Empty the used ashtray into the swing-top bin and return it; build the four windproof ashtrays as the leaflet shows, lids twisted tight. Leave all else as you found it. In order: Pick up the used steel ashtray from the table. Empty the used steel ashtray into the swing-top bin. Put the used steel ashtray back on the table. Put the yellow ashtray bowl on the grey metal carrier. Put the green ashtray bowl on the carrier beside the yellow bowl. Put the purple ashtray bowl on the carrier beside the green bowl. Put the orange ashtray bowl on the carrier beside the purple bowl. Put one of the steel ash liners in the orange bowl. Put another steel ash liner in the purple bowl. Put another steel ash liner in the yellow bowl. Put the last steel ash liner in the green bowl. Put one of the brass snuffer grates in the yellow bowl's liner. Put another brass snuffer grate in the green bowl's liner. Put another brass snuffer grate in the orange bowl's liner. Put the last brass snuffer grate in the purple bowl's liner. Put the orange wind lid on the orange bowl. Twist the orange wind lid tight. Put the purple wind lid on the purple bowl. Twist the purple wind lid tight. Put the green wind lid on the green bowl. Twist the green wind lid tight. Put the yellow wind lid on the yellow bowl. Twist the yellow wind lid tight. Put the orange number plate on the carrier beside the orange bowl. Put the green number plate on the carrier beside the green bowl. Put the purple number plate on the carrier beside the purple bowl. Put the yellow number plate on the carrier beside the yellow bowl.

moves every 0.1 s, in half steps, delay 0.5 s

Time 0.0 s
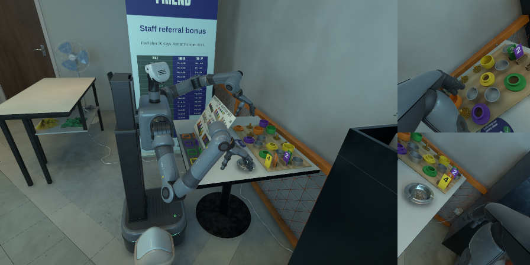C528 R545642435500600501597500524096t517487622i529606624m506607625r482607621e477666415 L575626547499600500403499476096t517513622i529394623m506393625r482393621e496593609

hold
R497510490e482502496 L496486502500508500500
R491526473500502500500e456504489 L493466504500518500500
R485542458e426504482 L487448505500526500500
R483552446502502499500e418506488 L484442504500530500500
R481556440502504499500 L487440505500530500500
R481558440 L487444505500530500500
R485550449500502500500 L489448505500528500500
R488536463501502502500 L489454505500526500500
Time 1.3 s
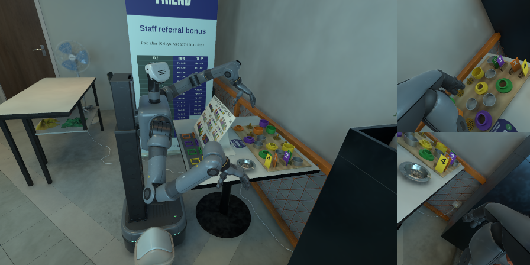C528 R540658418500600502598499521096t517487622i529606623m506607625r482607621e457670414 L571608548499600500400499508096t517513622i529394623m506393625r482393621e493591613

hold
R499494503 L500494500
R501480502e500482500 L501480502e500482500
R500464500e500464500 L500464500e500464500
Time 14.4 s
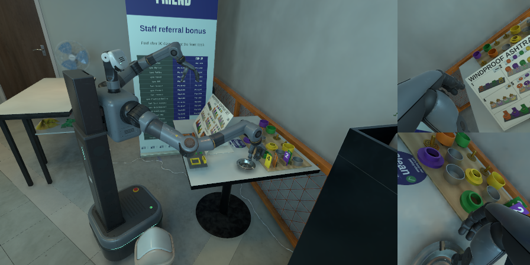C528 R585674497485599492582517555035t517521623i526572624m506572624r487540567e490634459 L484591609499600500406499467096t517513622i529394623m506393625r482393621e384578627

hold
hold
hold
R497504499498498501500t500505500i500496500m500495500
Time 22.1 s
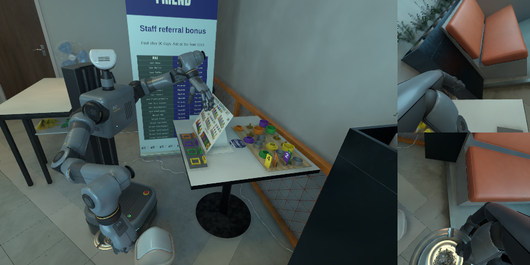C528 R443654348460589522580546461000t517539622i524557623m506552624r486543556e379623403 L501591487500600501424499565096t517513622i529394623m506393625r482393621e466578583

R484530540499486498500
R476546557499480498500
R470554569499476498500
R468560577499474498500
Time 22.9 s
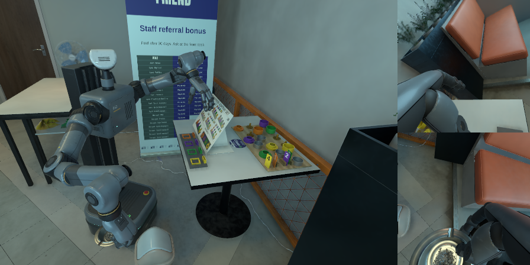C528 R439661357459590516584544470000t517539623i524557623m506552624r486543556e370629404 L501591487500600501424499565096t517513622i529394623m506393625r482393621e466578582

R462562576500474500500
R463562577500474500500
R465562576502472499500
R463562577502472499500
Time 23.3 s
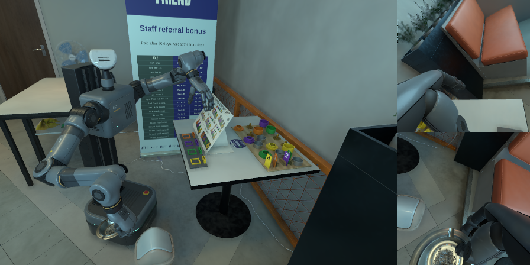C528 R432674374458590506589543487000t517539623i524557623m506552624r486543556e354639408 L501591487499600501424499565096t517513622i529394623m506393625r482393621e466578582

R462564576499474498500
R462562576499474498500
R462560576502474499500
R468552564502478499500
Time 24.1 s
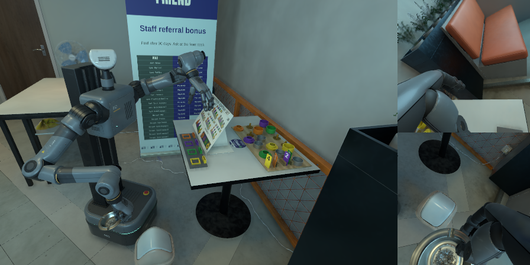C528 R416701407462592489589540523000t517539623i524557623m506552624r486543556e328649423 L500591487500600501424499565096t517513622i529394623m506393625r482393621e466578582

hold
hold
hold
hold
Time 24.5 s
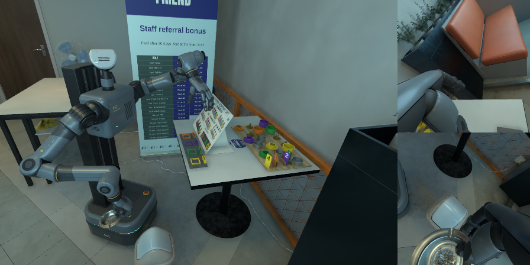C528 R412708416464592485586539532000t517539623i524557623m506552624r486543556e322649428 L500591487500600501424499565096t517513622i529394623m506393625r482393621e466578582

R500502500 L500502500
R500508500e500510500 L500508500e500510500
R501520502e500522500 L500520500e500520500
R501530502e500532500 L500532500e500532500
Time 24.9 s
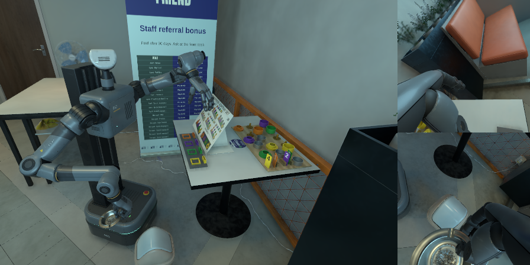C528 R411708416463592485586539532000t517539623i524557623m506552624r486543556e322649428 L501591487500600501424499565096t517513622i529394623m506393625r482393621e466578582

R500540500e500538500 L500540500e501540502
R500548500i500497499m500490493e499542503 L500548500e502544504
R500548500e501540502 L500548500e502542504
R500538500e500536500 L501540502e501538502
R500536500e499536498 L499536503e500536500
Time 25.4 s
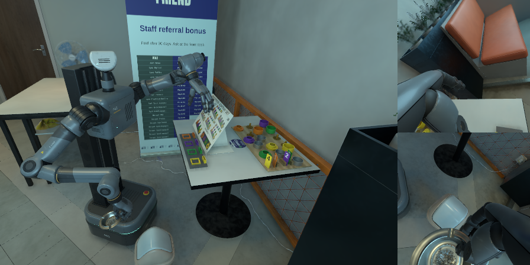C528 R411712416463592485586539532000t517539623i524557623m506552624r486543556e322652428 L500594487500600501424499565096t517513622i529394623m506393625r482393621e466580582

R500536500e499538498 L498534501e499538498
R500538500e498540501 L500538500e499540498
R500540500e498540501 L500542500e500540500
R500538500e498540501 L500540500e500540500
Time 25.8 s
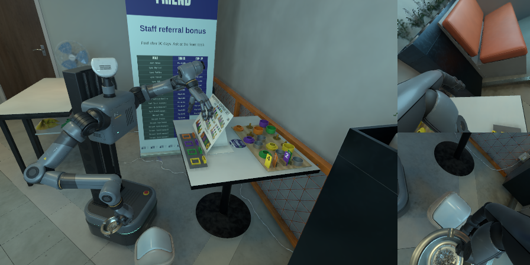C528 R411721416463592485586539532000t517539623i524557623m506552623r486543556e322660428 L501603487500600501424499565096t517513622i529394623m506393625r482393621e466589583

R500540500e500540500 L500540500e500540500
R500538500e500540500 L500538500e500538500
R500538500e500540500 L500538500e500538500
R501538502e500540500 L500538500e500540500
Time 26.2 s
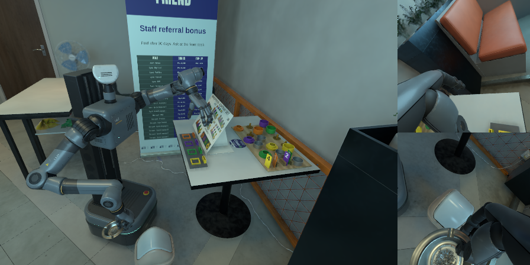C528 R411729416463592485586539532000t517539623i524557623m506552623r486543556e322668428 L501611487500600501424499565096t517513622i529394623m506393625r482393621e466597583

R501540502e500540500 L500540500e500540500
R500538500e499538498 L500538500e500540500
R500538500e497538499 L498538501e500540500
R500538500e498540501 L498538501e500540500
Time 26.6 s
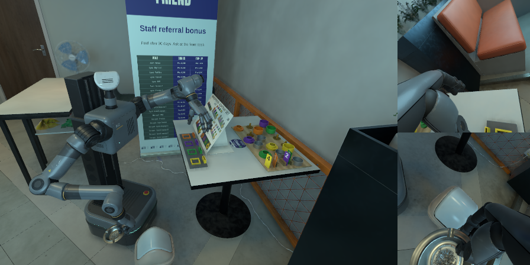C528 R411739415463592485586539532000t517539623i524557623m506552623r486543556e322677428 L501621487500600501424499565096t517513622i529394623m506393625r482393621e466606583

R500538500e498540501 L500540500e500540500
R500536500e500538500 L501538502e500538500
R500528500e497536499 L500530500e499534498
R500518500e497528499 L500518500e498526496
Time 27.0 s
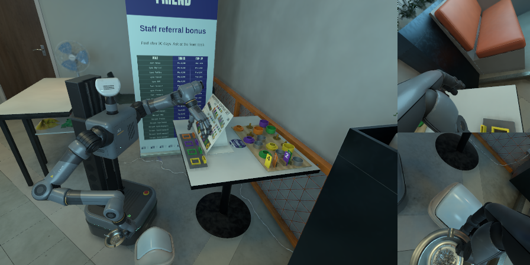C528 R411748416463592485586539532000t517539623i524557623m506552623r486543556e322686428 L501630487500600501424499565096t517513622i529394623m506393625r482393621e466615583

Re499514498
hold
hold
hold
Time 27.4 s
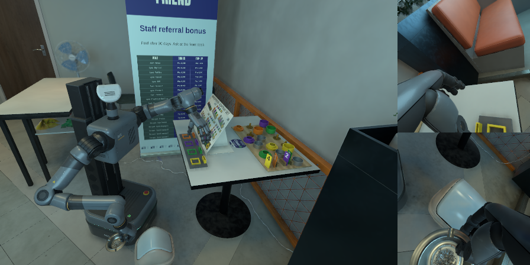C528 R411756416463592485586539532000t517539623i524557623m506552623r486543556e322694428 L501638487500600501424499565096t517513622i529394623m506393625r482393621e466623583

R500502500
hold
R500500500m500490495e497476481
Re496448462
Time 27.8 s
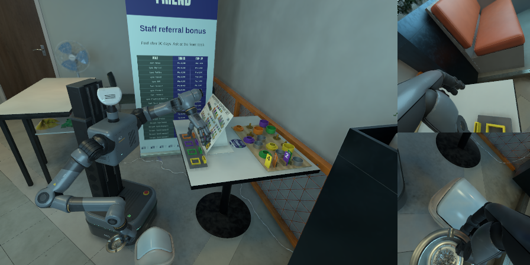C528 R411757416464592485586539532000t517539623i524557623m506552623r486543556e322698428 L501640487500600501424499565096t517513622i529394623m506393625r482393621e466627582

R500500500499500498500e500434455
R502500499e505434457
Re510434459
Re512432462
R500498500500500500500e517434467
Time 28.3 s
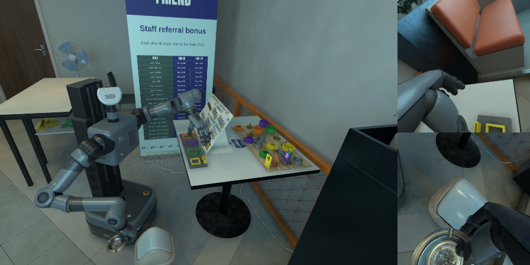C528 R411757416463592485586539532000t517539623i524557623m506552623r486543556e322696426 L501640487500600501424499565096t517513622i529394623m506393625r482393621e466627582

Re516456478
hold
hold
R496516502505498497500
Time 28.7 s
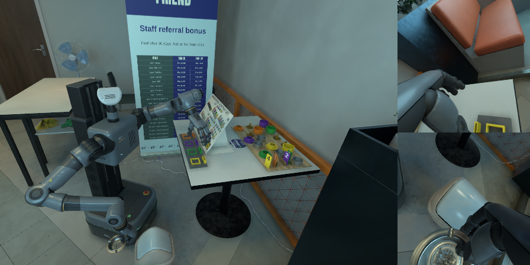C528 R412757416464592485586539532000t517539623i524557623m506552623r486543556e323682417 L501640487500600501424499565096t517513622i529394623m506393625r482393621e466627582

R492532502509496495500
R495544498512496492500
R502548495512496489500
R504542494513496491500
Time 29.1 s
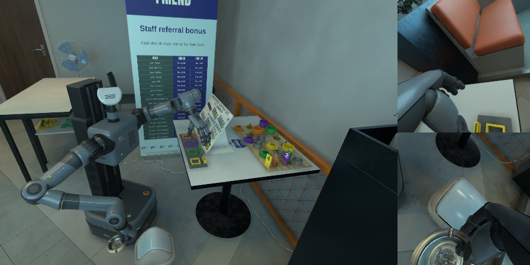C528 R411757416464592485586539532000t517539623i524557623m506552623r486543556e325672412 L501640487500600501424499565096t517513622i529394623m506393625r482393621e466627582

R502532495510498493500
R502518499
R502504499502500499500
hold
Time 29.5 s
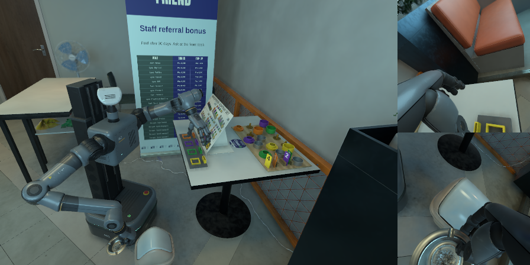C528 R411763416467594489587534536000t517539623i524557623m506552623r486543556e324675413 L501640487500600501424499565096t517513622i529394623m506393625r482393621e466627582

R500500500
hold
hold
hold
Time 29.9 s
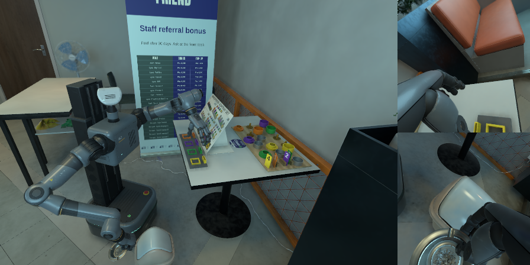C528 R412771415472596496588527540000t517539623i524557623m506552623r486543556e325679415 L501640487500600501424499565096t517513622i529394623m506393625r482393621e466627582

R500498500
L500504500
R500498500e498500496 L500512500e500510500
Re495504496 L500520500e500520500
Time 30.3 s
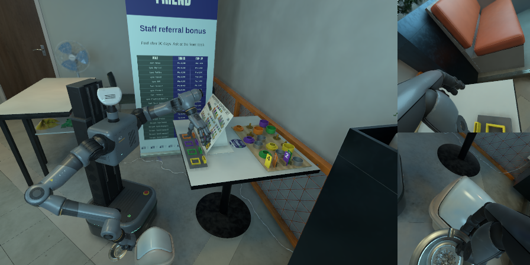C528 R412771415472596496588527540000t517539623i524557623m506552623r486543556e325679414 L501640487500600501424499565096t517513622i529394623m506393625r482393621e466627582

R500498500e494510496 L500528500e500528500
Re492512497 L498532501e500534500
Re494514496 L499534503e500536500
Re494514496 L501534502e500534500
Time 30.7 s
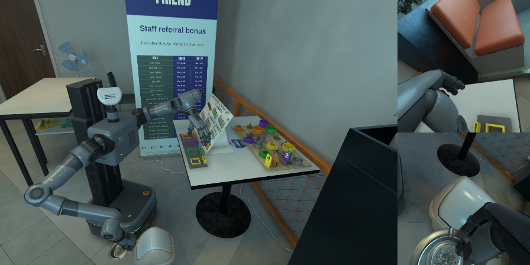C528 R412770415472596496588527540000t517539623i524557623m506552623r486543556e325679414 L501640487500600501424499565096t517513622i529394623m506393625r482393621e466627582

R501500502e495514498 L500530500e500530500
Re496514500 L500524500e500524500
Re497510499 L500516500e500518500
hold
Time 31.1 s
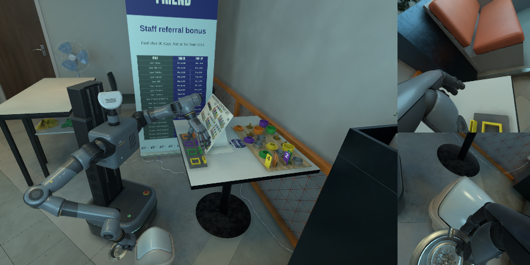C528 R412770415472596496588527540000t517539623i524557623m506552623r486543556e324681414 L500646487500600501424499565096t517513622i529394623m506393625r482393621e466633582

hold
hold
hold
L500502500
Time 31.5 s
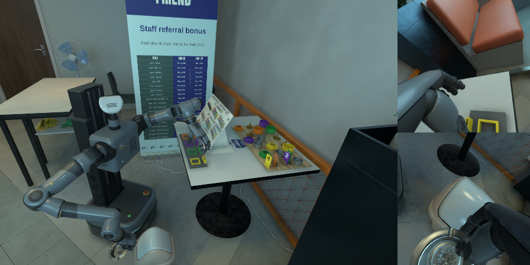C528 R412770415472596496588527540000t517539623i524557623m506552623r486543556e322684413 L501653487500600501424499565096t517513622i529394623m506393625r482393621e466639583

hold
Re492524511
Re486554525
Re483566533
Re490566537
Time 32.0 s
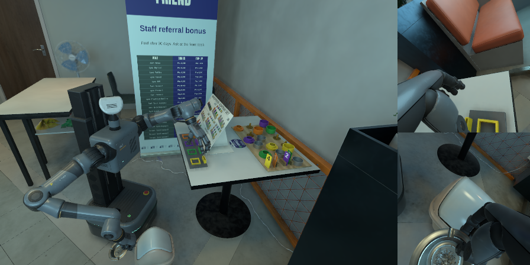C528 R411770415472596496588527540000t517539623i524557623m506552623r486543556e322685413 L501653487500600501424499565096t517513622i529394623m506393625r482393621e466640582

R500500500e493566539
Re498562539
Re500548531
R498500501
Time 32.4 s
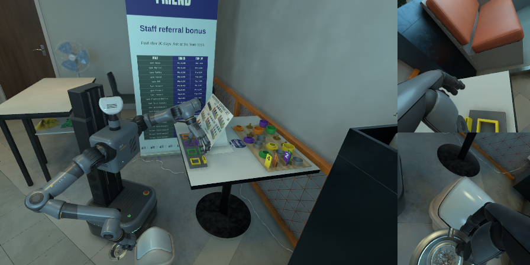C528 R412770415472596496588527540000t517539623i524557623m506552623r486543556e321690416 L501653487500600501424499565096t517513622i529394623m506393625r482393621e466640582

hold
R500500500
hold
hold
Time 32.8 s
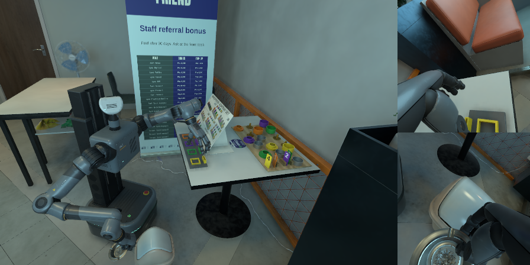C528 R412770415473596496588527540000t517539623i524557623m506552623r486543556e319705424 L500653487500600501424499565096t517513622i529394623m506393625r482393621e466640582

R518494513501504497500
R538488526500506496500
R548484532500508496500
R548484532499510494500
R550484533501510493500
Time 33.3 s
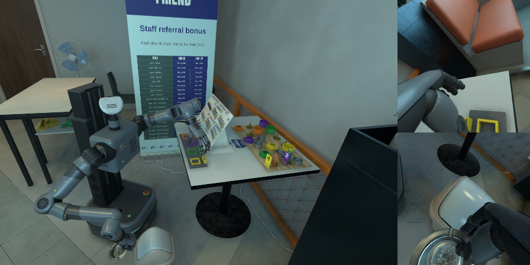C528 R412771415472596496588527540000t517539623i524557623m506552623r486543556e319707426 L501653487500600501424499565096t517513622i529394623m506393625r482393621e466640582

R551484534501508493500
R552486532500508491500
R552488527501506488500
R548492520503504487500
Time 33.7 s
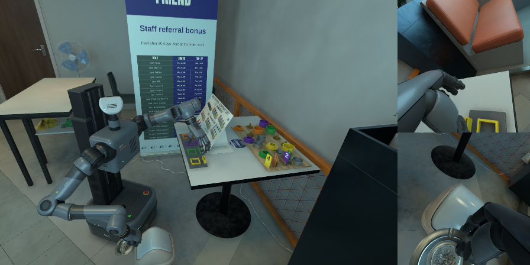C528 R420768420475597497590524535000t517539623i524557623m506552623r486543556e323710425 L501653487500600501424499565096t517513622i529394623m506393625r482393621e466640582

R541496515504502487500
R532502510504500482500
R523506506506500477500
R509512504509500473500
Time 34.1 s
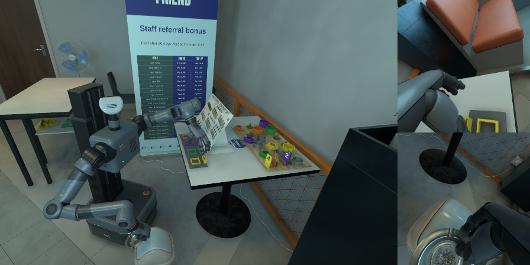C528 R429765427480598499593520530000t517539623i524557623m506552623r486543556e329714425 L501653487500600501424499565096t517513622i529394623m506393625r482393621e466640582

R496514500509498469500
R487514497509498469500
R485512497509500469500t499515494
R485510497510500466500
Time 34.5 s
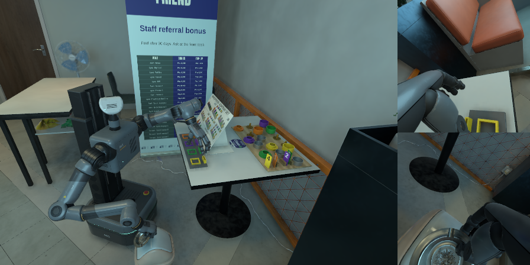C528 R440765430492600502595507529000t517539623i524557623m506552623r486543556e333718426 L501654487500600501424499565096t517513622i529394623m506393625r482393621e466640582

R483510497511500465500e464500539
R485512497510500466500
R485514497510500466500
R485514497510500466500
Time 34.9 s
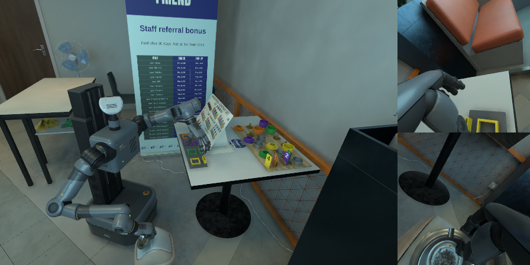C528 R440767431515598509594483529000t517539623i524557623m506552623r486543556e325719433 L501653487500600501424499565096t517513622i529394623m506393625r482393621e466640582

R485514497510498463500
R487514497510498463500
R488514499510500463500
R487514497510500466500
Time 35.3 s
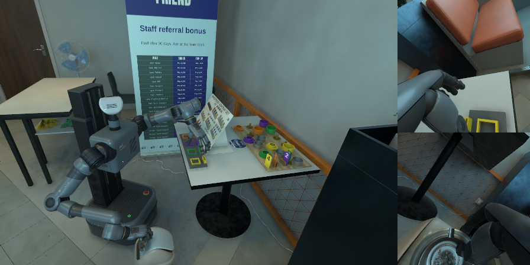C528 R437769430540590515586457527000t516539622i524557623m506552623r486543556e317719442 L501653487500600501424499565096t517513622i529394623m506393625r482393621e466640582

R485514497510498466500
R486514498510498463500
R488514499510500463500
R490514498510500463500t501515494
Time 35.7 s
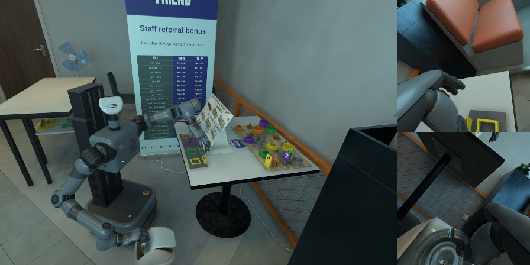C528 R435772429563575521572434522000t516539622i524557623m506552623r486543556e316725453 L501653487500600501424499565096t517513622i529394623m506393625r482393621e466640582

R490512498510500463500
R490510498510500463500
R489508497510498463500
R487508497511498465500
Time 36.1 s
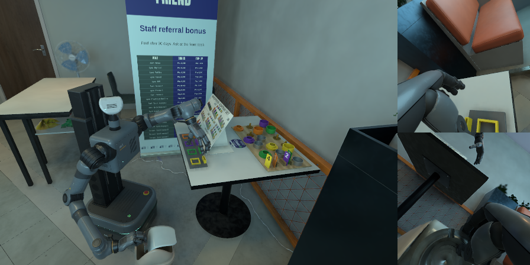C528 R433774429580554526551416517000t516539622i524557623m506552623r486543556e324732463 L501653487500600501424499565096t517513622i529394623m506393625r482393621e466640582

R487508496510500468500
R479512495505500479500
R478512493
R499500498
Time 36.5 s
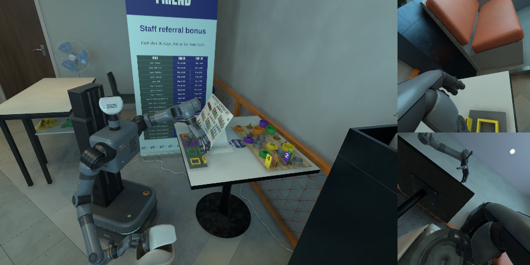C528 R431776428592527529525404510000t516539622i524557623m506552623r486543556e334738465 L501653487500600501424499565096t517513622i529394623m506393625r482393621e466640582

R519488506
R506498504
R482510496
R492504497
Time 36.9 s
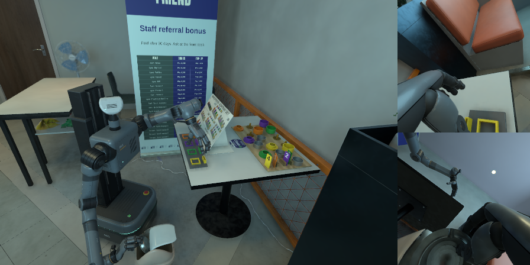C528 R427777427595507530506400505000t516539622i524557623m506552623r486543556e344740461 L501654487500600501424499565096t517513622i529394623m506393625r482393621e466640582

R513492504e497500499
R516490505
hold
hold
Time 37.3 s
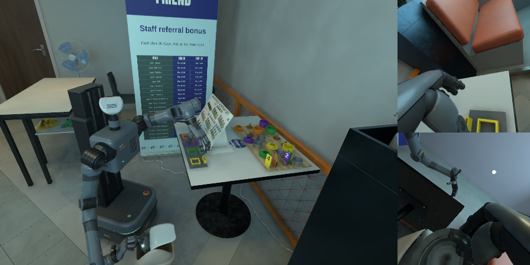C528 R427777427595508530507400505000t516539622i524557623m506552623r486543556e344740461 L501654487500600501424499565096t517513622i529394623m506393625r482393621e466640582

R501500502
hold
hold
hold
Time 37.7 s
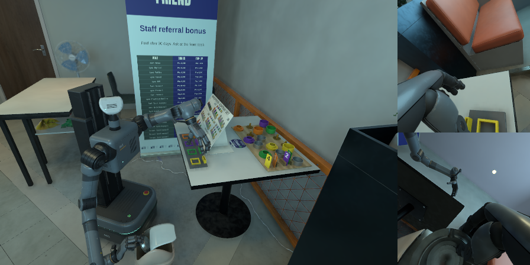C528 R429776427595508530507400505000t516539622i524557623m506552623r486543556e344740461 L501654487500600501424499565096t517513622i529394623m506393625r482393621e466640582

hold
hold
Rt502514494
hold
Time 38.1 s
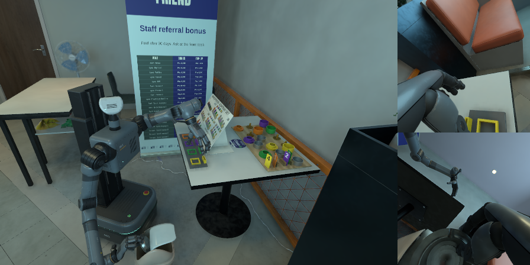C528 R429776428595508530507400505000t516539622i524557623m506552623r486543556e344740461 L501653487500600501424499565096t517513622i529394623m506393625r482393621e466640582

R495502498
R484508495
R484508495
R507496501
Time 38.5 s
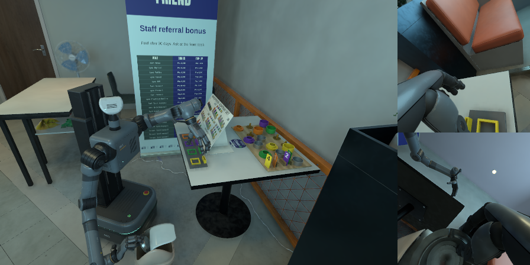C528 R429776428595508530507400505000t516539622i524557623m506552623r486543556e344740461 L501653487500600501424499565096t517513622i529394623m506393625r482393621e466640582

R518490504
R497502499
R482510496
R498500501
